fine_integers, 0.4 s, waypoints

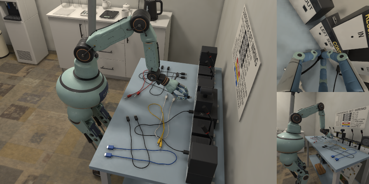R 593 65 55, 86 0 -52, 26 -87 43, 7, tips 0 -14 145, 4 2 141, -13 9 145. Base. Camera 596 -1158 1027, -20 76 -62, 97 25 0
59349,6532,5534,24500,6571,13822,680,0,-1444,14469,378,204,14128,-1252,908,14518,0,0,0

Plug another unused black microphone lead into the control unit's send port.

60068,6514,5230,24511,6629,13858,0,0,-374,13923,-51,-122,13847,-116,-92,13823,2,-3,-1
